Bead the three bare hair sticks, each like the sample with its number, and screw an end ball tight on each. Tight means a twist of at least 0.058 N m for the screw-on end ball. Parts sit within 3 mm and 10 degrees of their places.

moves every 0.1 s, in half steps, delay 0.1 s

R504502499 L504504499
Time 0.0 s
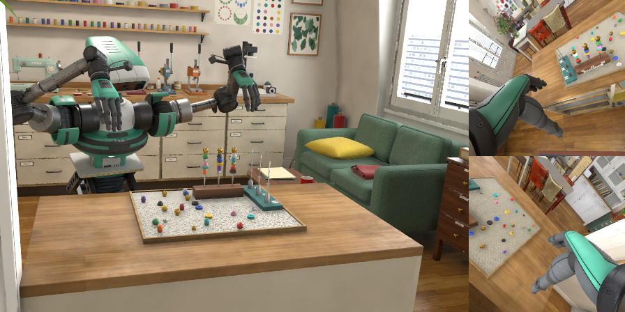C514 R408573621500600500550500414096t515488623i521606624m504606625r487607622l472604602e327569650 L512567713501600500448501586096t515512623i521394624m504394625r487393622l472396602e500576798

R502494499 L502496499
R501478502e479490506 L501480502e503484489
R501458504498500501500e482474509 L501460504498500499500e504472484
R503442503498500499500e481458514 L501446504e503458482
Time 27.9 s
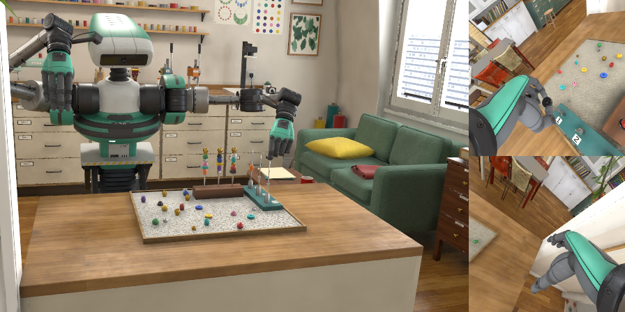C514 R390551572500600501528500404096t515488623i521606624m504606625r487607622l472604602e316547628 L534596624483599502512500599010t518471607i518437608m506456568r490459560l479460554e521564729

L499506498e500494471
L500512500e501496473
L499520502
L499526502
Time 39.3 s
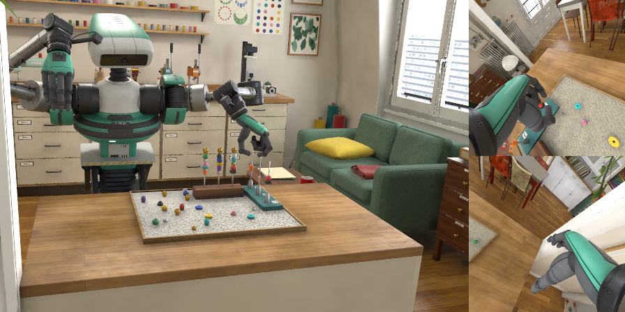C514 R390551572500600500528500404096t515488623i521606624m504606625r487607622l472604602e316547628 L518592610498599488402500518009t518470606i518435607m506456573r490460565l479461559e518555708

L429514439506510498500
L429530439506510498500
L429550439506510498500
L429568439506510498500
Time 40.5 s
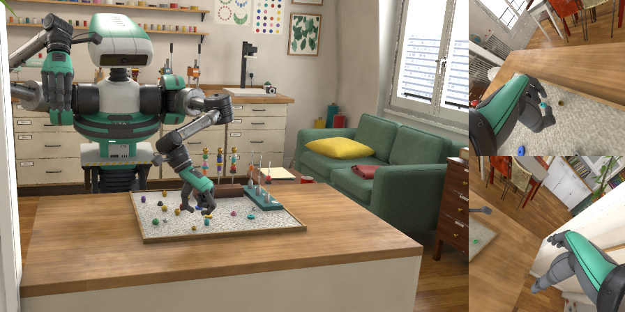C514 R389551572500600501528501404096t515488623i521606624m504606625r487607622l472604602e316547628 L480627574499600501407499536010t518471606i518435608m506457574r490460566l479461559e490564665

L496510499
L499504502500500500500
hold
hold
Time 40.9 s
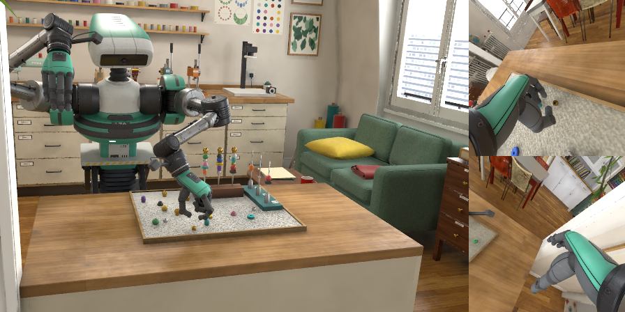C514 R390551572500600500528500404096t515488623i521606624m504606625r487607622l472604602e316547628 L478629573500600501407499537010t518471606i518435608m506457574r490460566l479461559e488565664

hold
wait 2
L502500506
hold
hold
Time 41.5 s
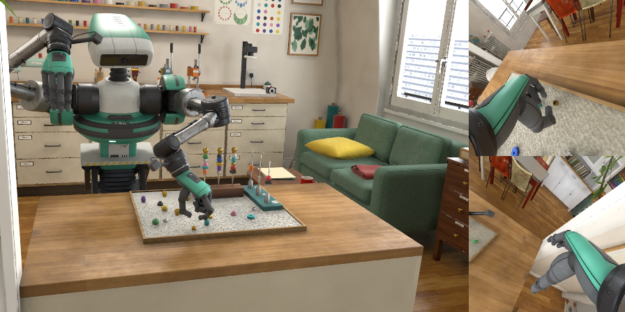C514 R390551572500600501528500404096t515488623i521606624m504606625r487607622l472604602e316547628 L479629573500600501407499536010t518471606i518435608m506457574r490460566l479461559e488565664

hold
L498514501
L497528497
L497540497
L498538501498500499500t500497500i500503500
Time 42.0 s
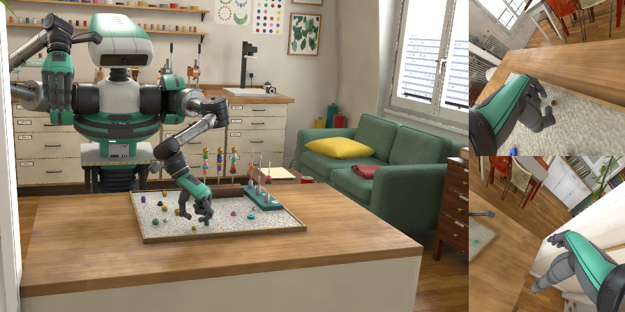C514 R390551572500600500528500404096t515488623i521606624m504606625r487607622l472604602e316547628 L479632573500600501407499536010t518471606i518435608m506457574r490460566l479461559e487567663

L499530504t500495500i501505500
L497520505
L499510504i501505500
Li500505500
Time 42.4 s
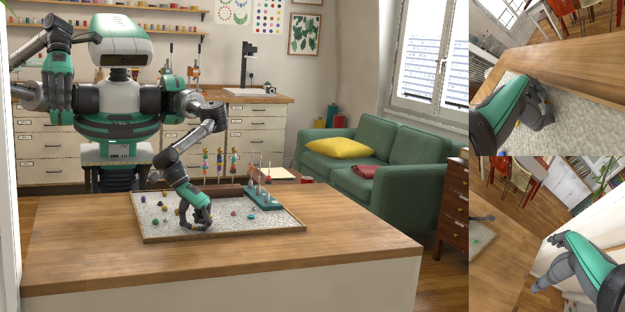C514 R390551572500600501528500404096t515488623i521606624m504606625r487607622l472604602e316547628 L479637572500600500407500536005t518467606i518439608m506457574r490460566l479461559e486570662

Lt500499500
Lt500501499i500501499
L498508507t500499498i500502498m500500497r500500497l500500498
Ll501500497
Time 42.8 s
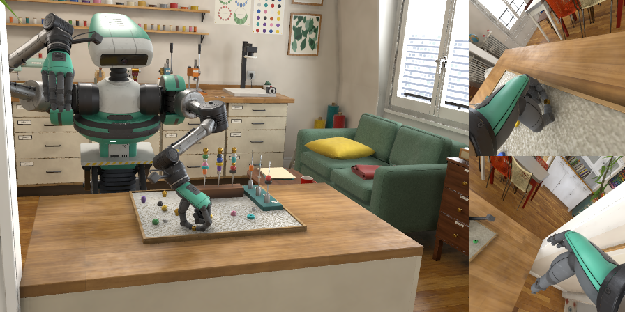C514 R390551572500600501528500404096t515488623i521606624m504606625r487607622l472604602e316547628 L479637572500600499407501536003t517467606i518442607m506457574r490460566l479461559e486570662

Lt500497499i500503500m500500497r500500497
L498500507m500500497r500500497l501499498
L498488507m500500497r500500497l500500498e480498489
L500470508t501497499m500500497l500500498e488488493
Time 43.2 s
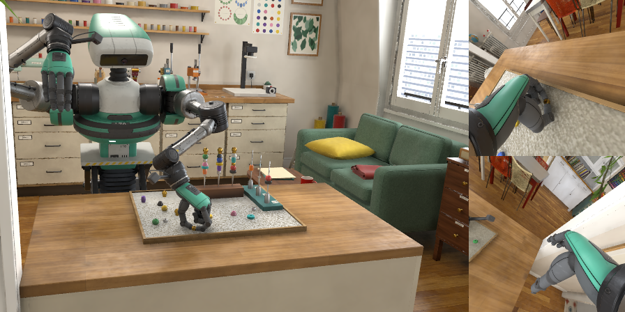C514 R389551572500600501528500404096t515488623i521606624m504606625r487607622l472604602e316547628 L479637572500600499407501536002t517466605i518442607m506456571r490460562l479461556e486570662

L505446509i501504499m500500497r500500497l500500498e495480495
L515428519e507474504
L529412531t500497499m500500497r500499498l500499498
L546404545
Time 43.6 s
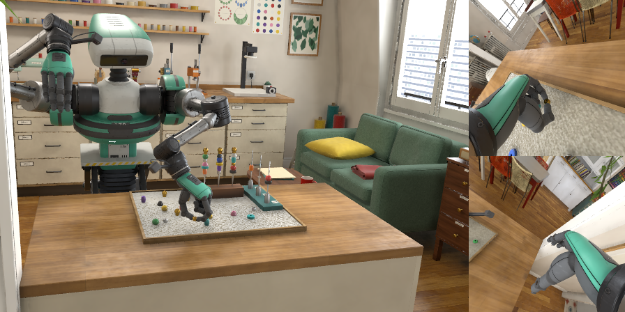C514 R389551572500600501528501404096t515488623i521606624m504606625r487607622l472604602e316548628 L480628573500600500407500536002t518466606i519442608m506456567r490460559l479460554e488564664

L560402560
L569404568i500504498m500499499r499499499l500499499
L572408572e549468559
L572422572e543474559
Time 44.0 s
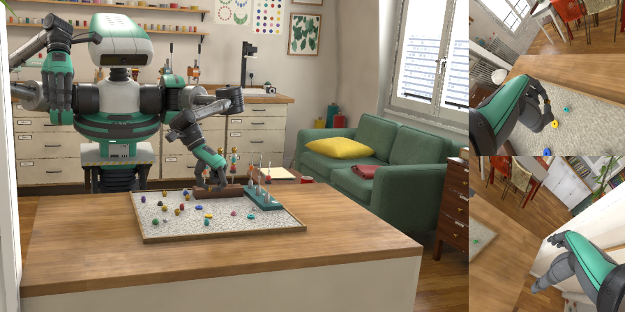C514 R390551572500600501528501404096t515488623i521606624m504606625r487607622l472604602e316547628 L491609584500600499407501537002t517466606i519442608m506456565r490459558l478459552e501556676

L573440571e539486560
L573460571e534494555
L574478573
L572496574
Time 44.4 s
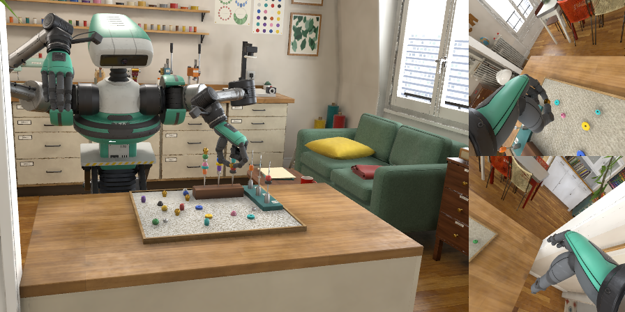C514 R390551572500600500528500404096t515488623i521606624m504606625r487607622l472604602e316547628 L505595597500600499407501537002t517466606i518442608m506455564r490458557l478459552e511551691

L573502571
L573502569
L571500570
L566500567
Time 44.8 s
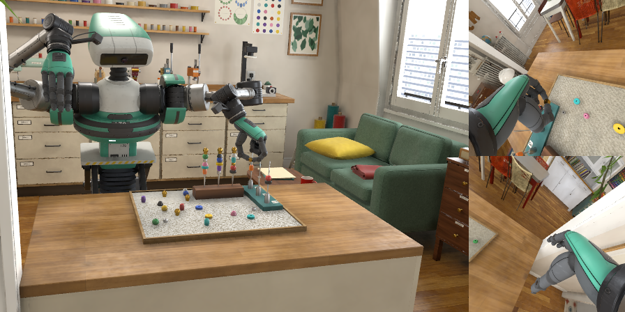C514 R390551572500600501528501404096t515488623i521606624m504606625r487607622l472604602e315547628 L520595611500600499407501537002t517466606i518442608m506455564r490458557l478459552e518555707

L558500561
L544504546
L529506531
L515508519
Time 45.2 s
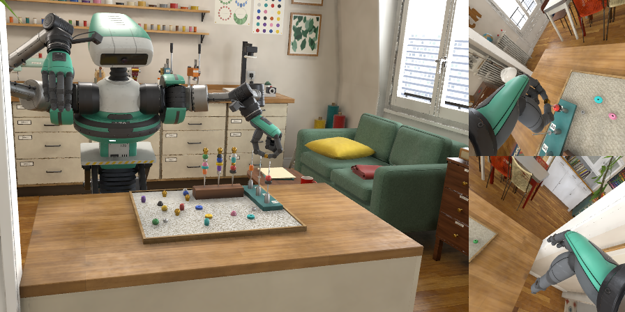C514 R390551572500600501528500404096t515488623i521606624m504606625r487607622l472604602e315547628 L532595623500600499407500537002t517466606i518442608m506455564r490458557l478459552e521558720

L507506509
hold
L499502502
hold
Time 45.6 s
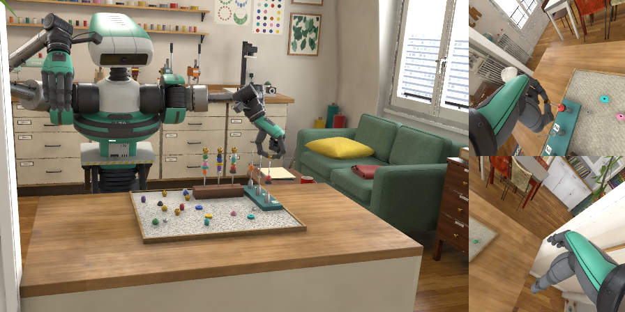C514 R390551572500600501528500404096t515488623i521606624m504606625r487607622l472604602e315547628 L534596625500600500407500537002t517466606i518442608m506455564r490458557l478459552e521559722

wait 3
L497500503
hold
hold
L499502502t500497499i501505497r500499500
hold
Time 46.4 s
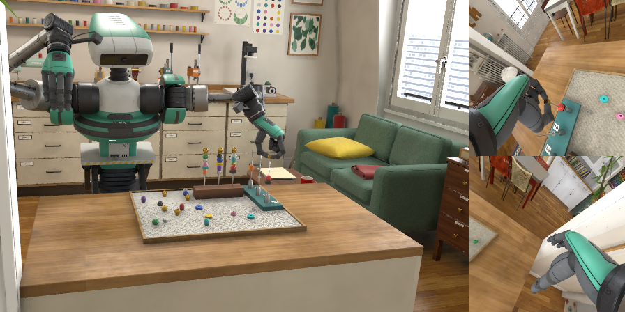C514 R390551572500600501528500404096t515488623i521606624m504606625r487607622l472604602e315547628 L534596625500600500407500537002t517466606i518442608m506455564r490458557l478459552e521559722

hold
L501504504
L501508504
L501514504
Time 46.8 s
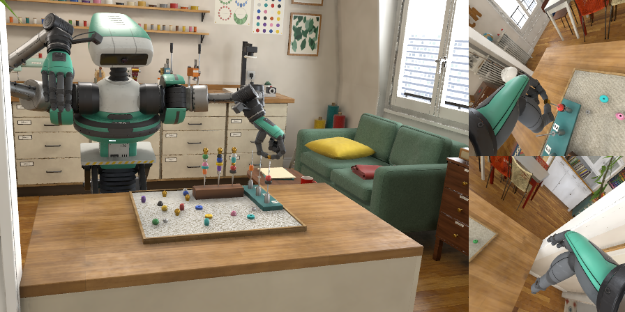C514 R390551572500600501528500404096t515488623i521606624m504606625r487607622l472604602e315547628 L534596625500600500407501537002t517466606i518443607m506455564r490458557l478459552e521559722

L499520502
L499526502
L499532504
L499540504
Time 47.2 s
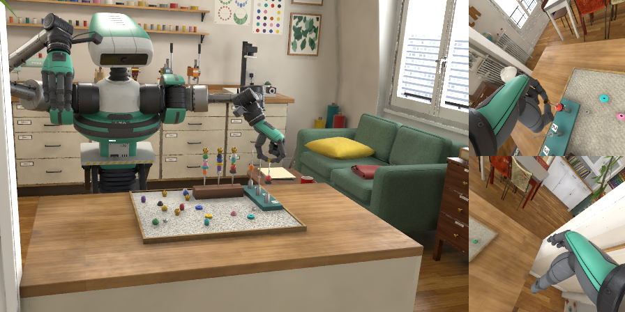C514 R390551572500600501528500404096t515488623i521606624m504606625r487607622l472604602e315547628 L535600624500600500407500536002t517466606i518443607m506455564r490458557l478459552e521560722

L499542504
L499536504
L499526502t501498499i501503498e499496475
L499516502t500499500i500501500
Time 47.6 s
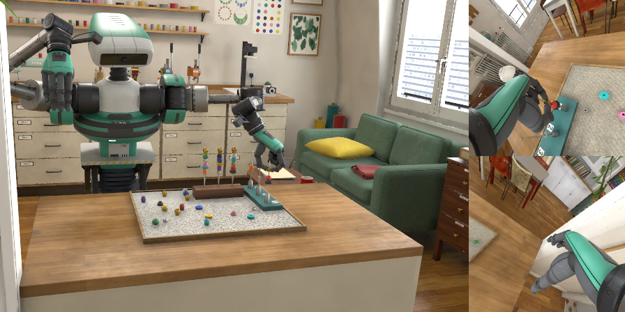C514 R390551572500600501528501404096t515488623i521606624m504606625r487607622l472604602e315547628 L535607625500600500407500536002t517466606i518443607m506455564r490458557l478459552e521562723

L499508502t500501500i500499500
Lt500502500
Lt500502500i500498500
Lt500503500i500498499
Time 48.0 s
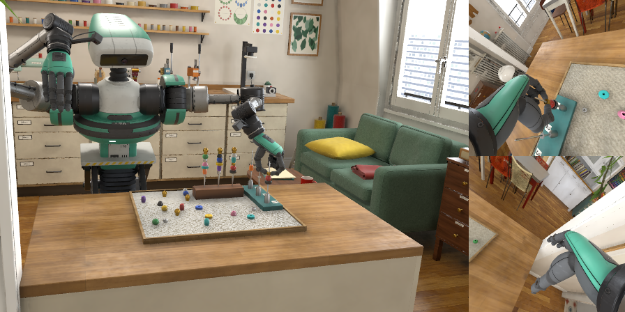C514 R390551572500600501528500404096t515488623i521606624m504606625r487607622l472604602e316547628 L535609624500600500407501536004t517467606i518441608m506455564r490458557l478459552e521562723

Li500498500
Lt500501500i499497500m500501503r500500502l500501502
L499496504t500503500i499495500m500500506r500500504l501502503
L499488504i499495500m500501507r500500504l501502504
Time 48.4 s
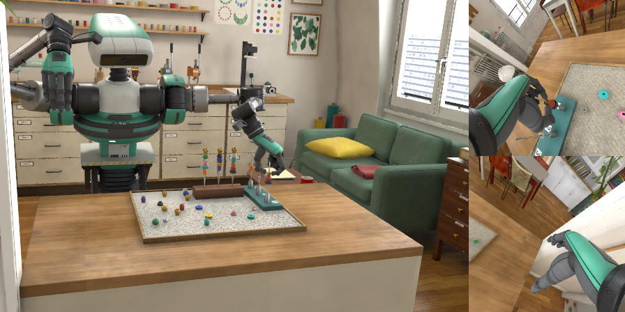C514 R390551572500600501528500404096t515488623i521606624m504606625r487607622l472604602e316547628 L535609624500600500407501536008t517470606i518439608m506456565r490458558l478459552e521562723

L499470502t500502500m500500506r500502506l501502503
L499452502m500500504r500502504l501501503
L493446498501500502500m500500503r500502503l500500502
L483454490499498502500r500500502l500500502
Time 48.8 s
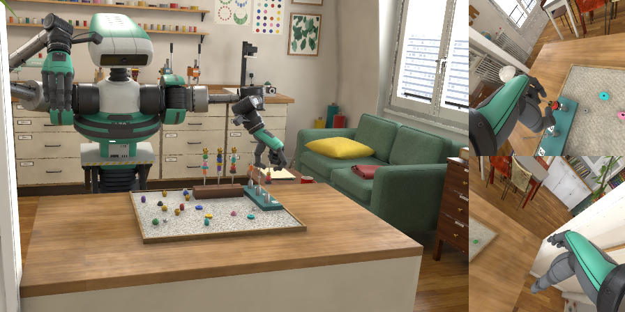C514 R390551572500600501528501404096t515488623i521606624m504606625r487607622l472604602e316547628 L535604625500600500407501536012t517472606i517434608m506456572r490459564l479462557e521561723

L468470476498496501500
L452486461496492501500l500500502
L436498449494490502500e485478417
L426502444492490502500e479476410
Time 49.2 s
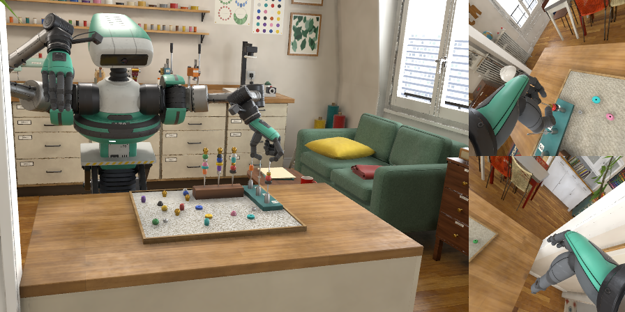C514 R390551572500600500528500404096t515488623i521606624m504606625r487607622l472604602e316547628 L529597620499600498406500534012t517472606i517434608m506457574r490460566l479462559e520558717

L423506438492490502500
L421516439493488504500
L421536439493488504500
L421558439492488502500
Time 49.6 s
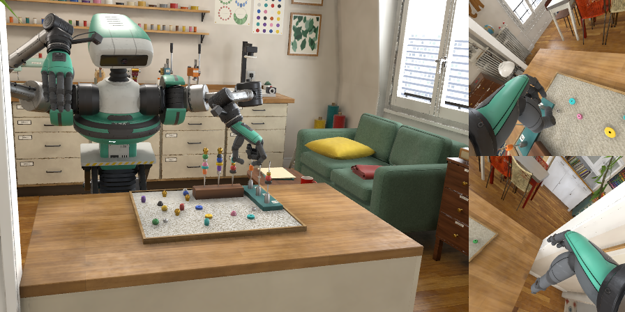C514 R390551572500600501528500404096t515488623i521606624m504606625r487607622l472604602e316547628 L514598607498600493404500526012t517472606i517434608m506457574r490459566l478461560e517554702

L423578438492488500500e453522403
L423592438490488501500e444528401
L426594444490488503500e439534405
L432586450492490502500
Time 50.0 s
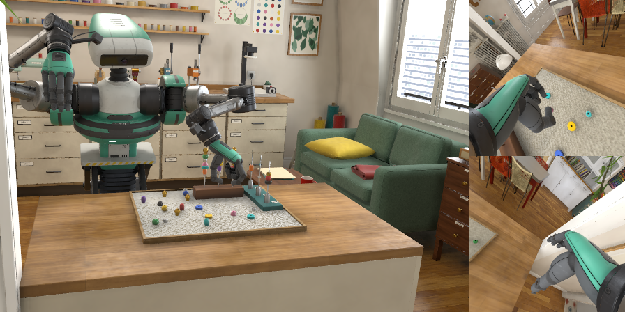C514 R390551572500600500528500404096t515488623i521606624m504606625r487607622l472604602e316547628 L498612593498599488402500518012t517472606i517434608m506457574r490459566l478461560e509557685

L448566462494492502500
L466544476
L483524490
L493512498498498501500
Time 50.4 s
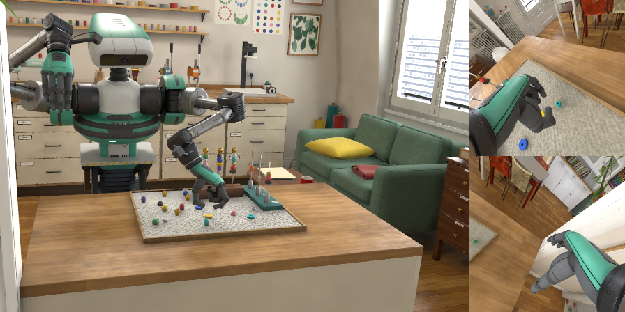C514 R389551572500600501528501404096t515488623i521606624m504606625r487607622l472604602e316547628 L487626584497599484401499512012t517472606i517434608m506457574r490459566l478461560e500563674

hold
hold
hold
hold
hold
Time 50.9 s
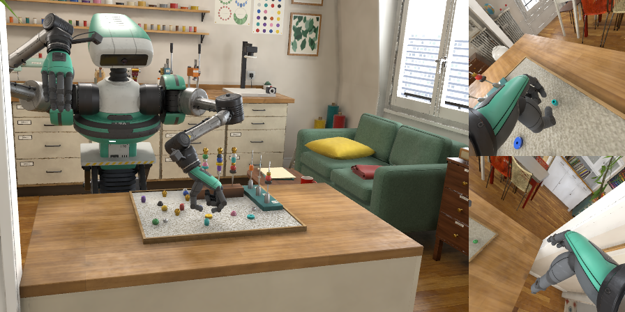C514 R390551572500600501528500404096t515488623i521606624m504606625r487607622l472604602e316547628 L487628583497599483401499511012t517472606i517434608m506457574r490459566l478461560e499564673

hold
L502500506
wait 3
L498514492499500498500
L498530484
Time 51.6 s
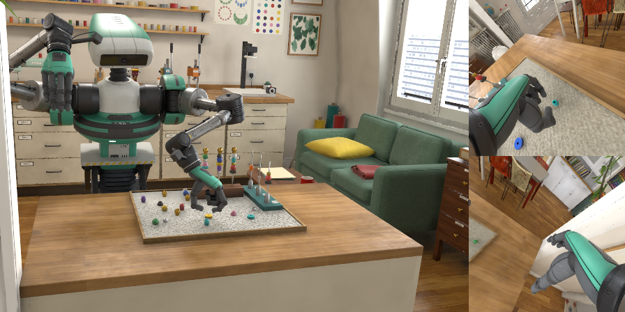C514 R390551572500600501528500404096t515488623i521606624m504606625r487607622l472604602e316547628 L487628584497599483401499511012t517472606i517434608m506457574r490459566l478461560e500564673

L499538488499500498500
L499536496t500497500i500503500
L499528502t500495500i500505500
L499520504
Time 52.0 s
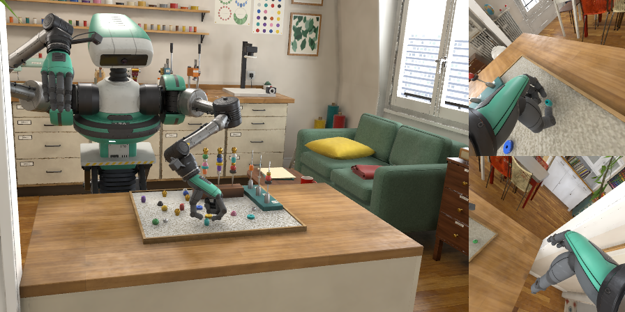C514 R390551572500600501528501404096t515488623i521606624m504606625r487607622l472604602e316547628 L487634581498599483401500511012t517472606i517434608m506457574r490459566l478461560e497567671

L499510504i501505500
Li500505500
Lt500499500i500505500
Lt500502500i500501500
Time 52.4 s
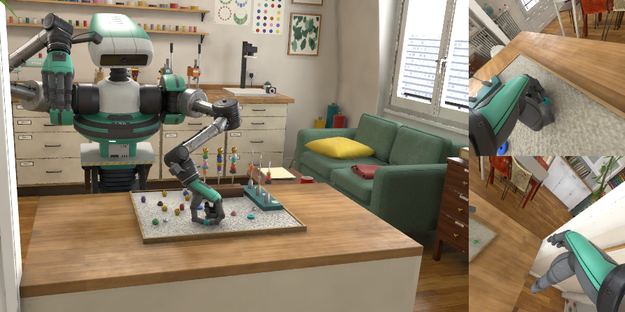C514 R390551572500600501528500404096t515488623i521606624m504606625r487607622l472604602e316547628 L487637581498599483401500511004t517468606i518440608m506457574r490459566l478461560e497569671

Lt501499498i501502498m500500499r500500499l501499499
Lt501497498i501502498m500500497r500500497l501500497
Lt501496498i501504498
L499496504m500500497r500500497l501500497
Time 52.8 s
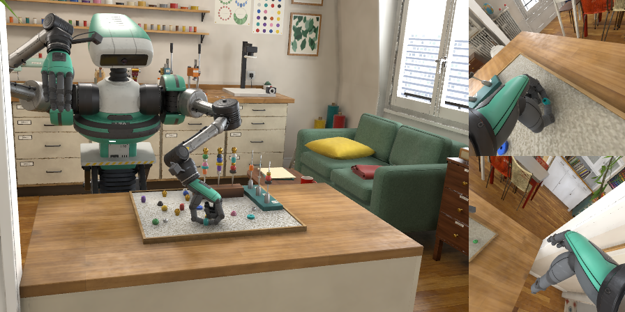C514 R390551572500600501528500404096t515488623i521606624m504606625r487607622l472604602e316547628 L487637581498599483401500511004t518468606i519441607m506457573r490459565l479461559e497569671

L499488504t500497499m500500497r500500497l501500497
L501472504m500500497e489490491
L504452507m500500497r500500497l500500498e495480495
L515432517e505474505
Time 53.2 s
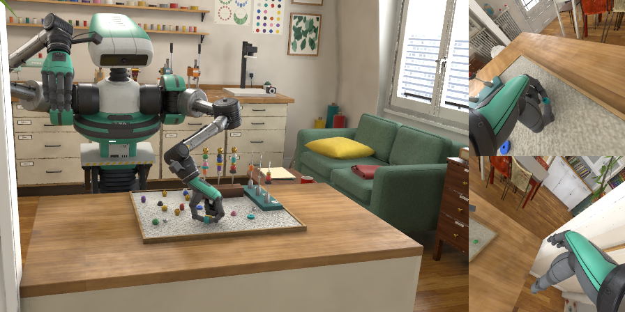C514 R390551572500600501528501404096t515488623i521606624m504606625r487607622l472604602e316547628 L487634581498598483401500511003t518466606i519441608m506456569r490460561l479461555e497567671

L526416528500498500500i500504498m500500497r500499497l500499499e518472520
L543408542500496500500e527468532
L557404555500494500500e536468546
L566406565500494500500m500499499r500499499l500499499e538470554
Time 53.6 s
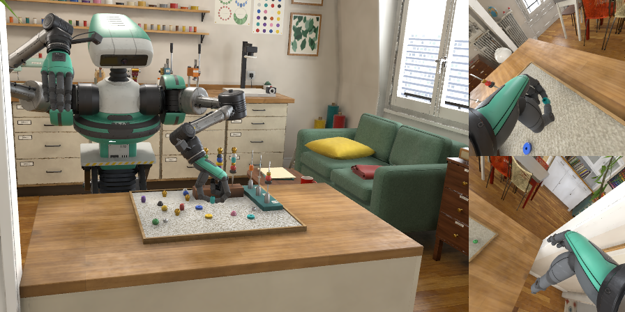C514 R390551572500600501528501404096t515488623i521606624m504606625r487607622l472604602e316547628 L492618585499598482401500510002t518466606i518441608m506456566r490459559l479460553e503560677

L569408568500494500500e533474553
L571420568502494499500e529480554
L571436568502494501500e527490555
L573458569502494501500e526500555
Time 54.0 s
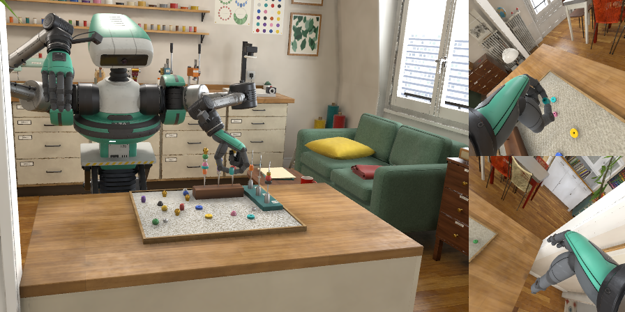C514 R390551572500600501528501404096t515488623i521606624m504606625r487607622l472604602e316547628 L505600598500598482400501506003t518466606i518441608m506456565r490458558l479459553e512554691

L572478567500494500500e523506552
L571490568500494500500e520506550
L569498568502494499500
L566500565502494499500
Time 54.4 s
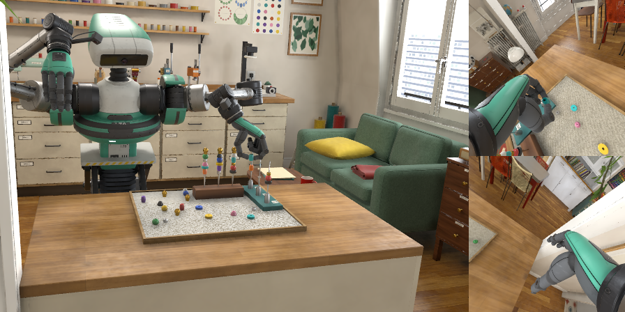C514 R390551572500600501528501404096t515488623i521606624m504606625r487607622l472604602e316547628 L520594611500598482400500503003t518466606i518441608m506456565r490458558l479459553e518554706

L557502555
L545504542500496500500
L529506529
L515506519
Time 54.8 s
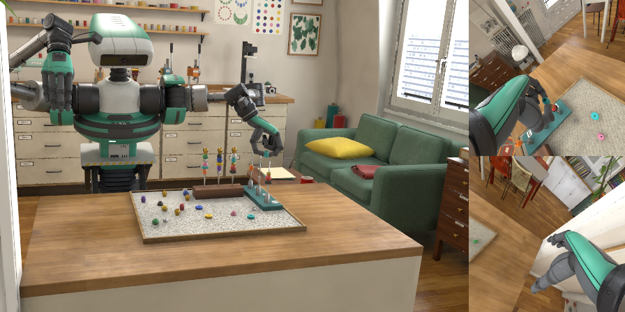C514 R390551572500600501528501404096t515488623i521606624m504606625r487607622l472604602e316547628 L532594622500598482400500499003t518466606i518441608m506456565r490458558l479459553e520558718

L505506509
hold
hold
hold
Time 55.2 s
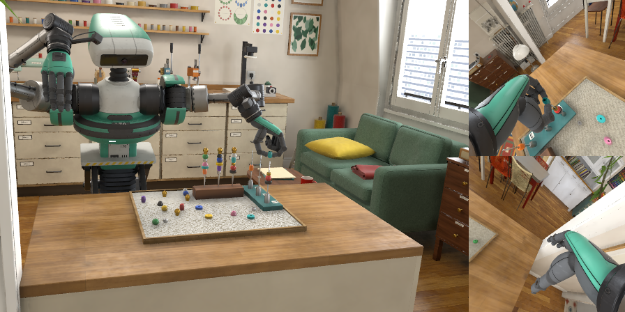C514 R390551572500600501528500404096t515488623i521606624m504606625r487607622l472604602e316547628 L534595624500598482400500499003t518466606i518441608m506456565r490458558l479459553e521559720

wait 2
L499506504
L500512506
L500518506500498500500
L499520504
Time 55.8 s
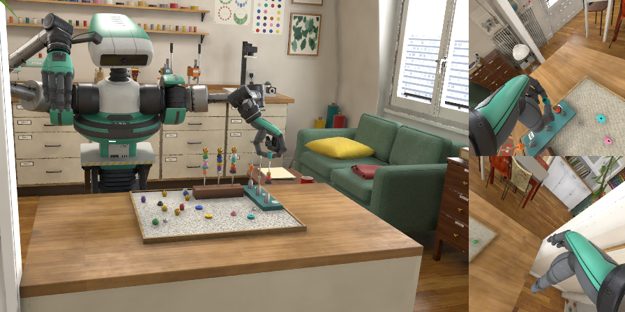C514 R390551572500600501528500404096t515488623i521606624m504606625r487607622l472604602e316547628 L534596624500598483400500499003t518466606i518441608m506456565r490458558l479459553e521559720

L499524502
L499526502
L499530502t499498499i501505498
L499532502
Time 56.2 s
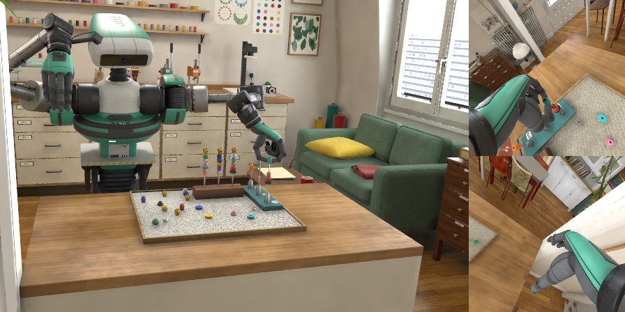C514 R390551572500600501528500404096t515488623i521606624m504606625r487607622l472604602e316547628 L534600624501598483400500498003t518466606i518441608m506456565r490458558l479459553e521560720

L499528504
L497520505t500499499i501504498
L499512502t500499500i500501500
L499508502t500501500i500499500
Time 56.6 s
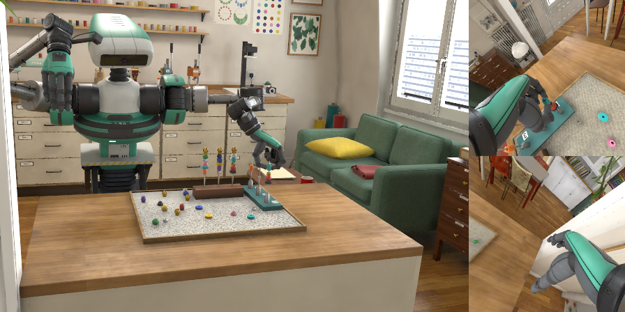C514 R390551572500600501528501404096t515488623i521606624m504606625r487607622l472604602e316547628 L534606624501598483400500498003t517466606i518441608m506456565r490458558l479459553e521561721

Lt500502500
Lt500502500i500498499
Lt500503500i499498499
Li499497500
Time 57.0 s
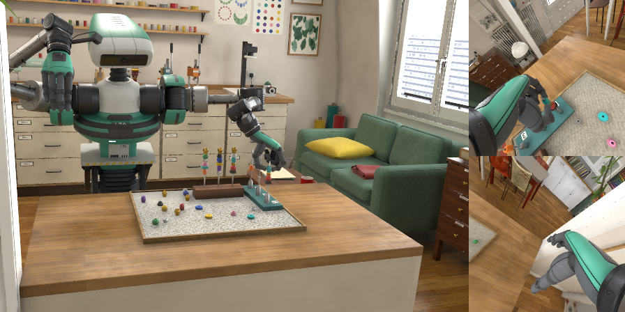C514 R390551572500600501528500404096t515488623i521606624m504606625r487607622l472604602e316547628 L534607624501598483400500498006t517468606i518440608m506456565r490458558l479459553e521561720

Lt500501500m500500501r500500501l500500501
L499494504t500501500i499497500m500501505r500501504l500501504
L499482504i500498500m500500506l500501503
L499460502m500500506l500500503
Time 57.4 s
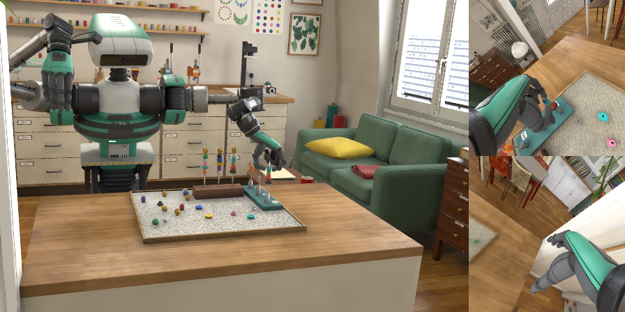C514 R390551572500600501528500404096t515488623i521606624m504606625r487607622l472604602e316547628 L534606624501598483400500498009t517470606i518436608m506456566r490459559l478460554e521561720

L499436502m500500505r500500502l500500503e497478476
L499418502r500500502l500500502e495474474
L499410502l500500502e492470471
L499424502r500500502
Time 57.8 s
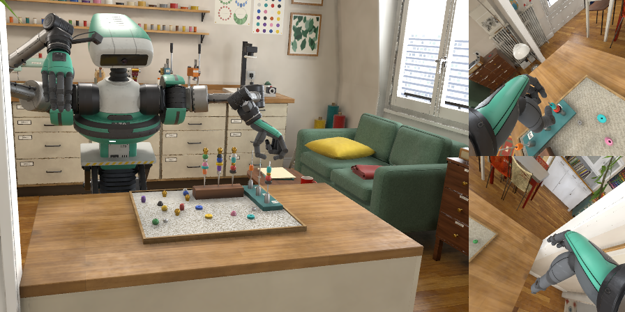C514 R390551572500600501528500404096t515488623i521606624m504606625r487607622l472604602e316547628 L534595624500598482400500498010t517471606i518435608m506456573r490459563l478460558e521558720

L499446502r500500502l501500501
L499472504
L499488504r500500502
Ll500501501
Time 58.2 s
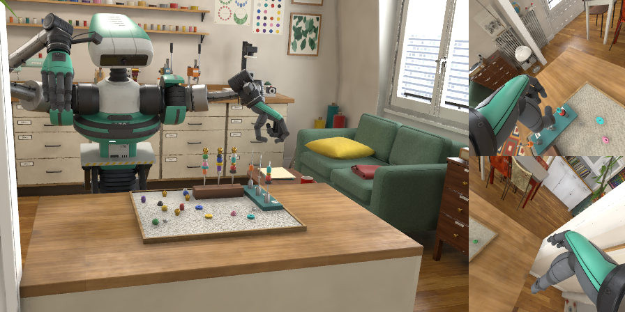C514 R390551572500600501528501404096t515488623i521606624m504606625r487607622l472604602e316547628 L534583625500598483400500498010t517471606i518435608m506456574r490459565l479460559e520555719

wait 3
L499502502
L498502501
hold
L499502502
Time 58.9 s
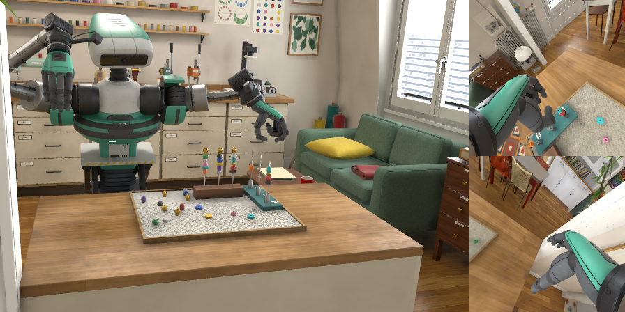C514 R390551572500600501528500404096t515488623i521606624m504606625r487607622l472604602e316547628 L534582625500598483400500498010t517471606i518435608m506456574r490459566l479461560e520555718

hold
hold
R499496504 L499494504
R498480507e514484498 L497478505498500499500e499504475
R498460509498500501500e517468502 L497458505e495512468
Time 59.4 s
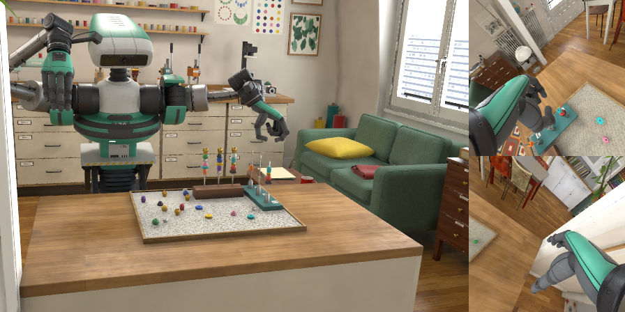C514 R390550572500600501528501404096t515488623i521606624m504606625r487607622l472604602e316547628 L534582625500598483400500498010t517471606i518435608m506456574r490459566l479461560e520555718

R498446509e520456505 L497450505e492502465
R500448506e520454505 L497452505e491490467
R499460504e518456503 L499458502e489486468
R498462501e518458503 L498462501e489492466
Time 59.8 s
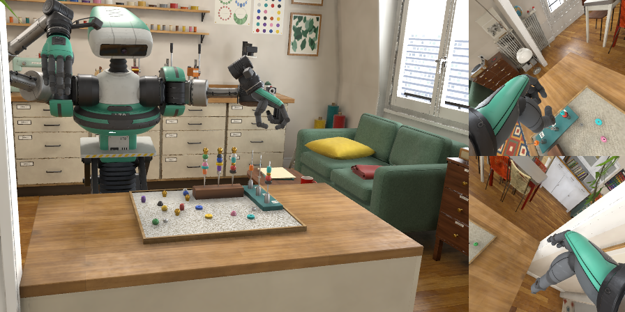C514 R389540573500600500528500404096t515488623i521606624m504606625r487607622l472604602e317539630 L533571625501598482400500498010t517471606i518435608m506456574r490459566l479461560e520555716

R499468498e518462503 L500466500e486500464
R499480498e515468502 L500480500e484508465
R502494501e514482498 Le484518465
R499502502502500499500 L499504502
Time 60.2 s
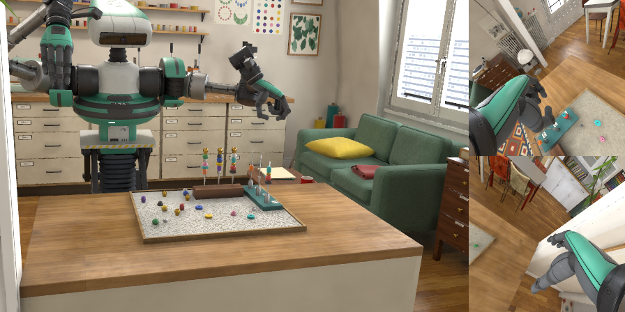C514 R389534572500600500528500404096t515488623i521606624m504606625r487607622l472604602e317530632 L534565624500598482400500498010t517471606i518435608m506456574r490459566l479461560e518554713

R499506502
hold
hold
L490500509500500500500t500501500i500499500
